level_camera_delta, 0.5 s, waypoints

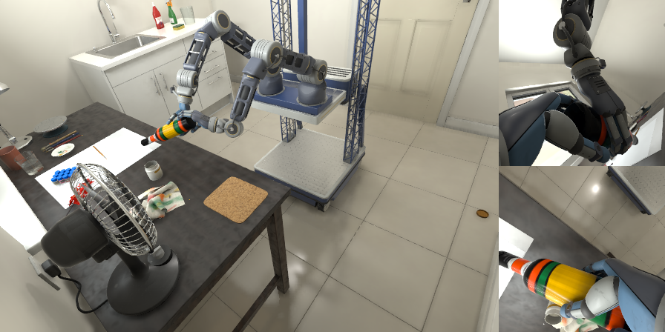R -419 582 1022, -70 38 -61, 41 91 11, 57, tips 11 9 106, 18 78 107, 3 79 105, -10 78 102. L -354 562 1010, -89 40 20, 39 92 -9, 72, tips 12 4 105, 18 -84 105, 3 -76 105, -11 -74 102. Camera 1457, -9 64 77, 99 14 0

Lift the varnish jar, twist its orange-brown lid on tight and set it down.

R500499500500500500485t502538490i499474499m501487499r501494500 L500500500500500500469t503449491i499531499m501519497r500501500
